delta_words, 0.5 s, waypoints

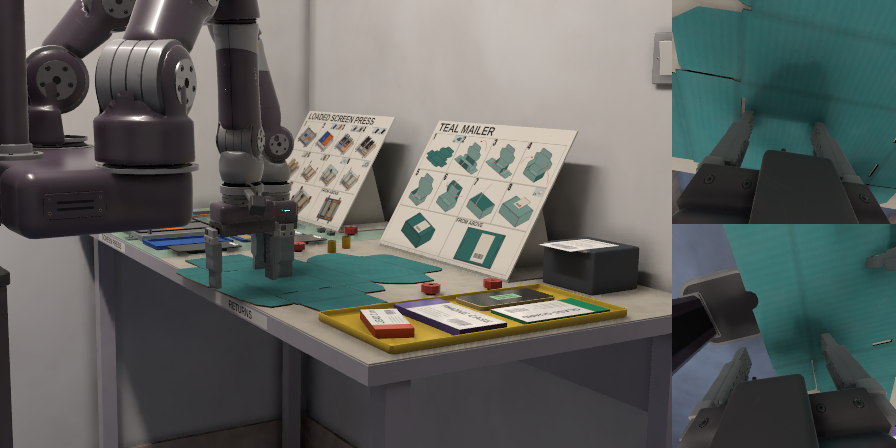R -147 319 1499, 2 100 5, 85 -4 53, 91. L -111 337 1666, 1 100 0, 57 0 -82, 75. Base. Camera 352, 0 15 99, 100 -1 0

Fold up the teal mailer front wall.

R left 2 down 26 ccw 3 L left 8 down 6 near 6 tipaway 0 B501500500
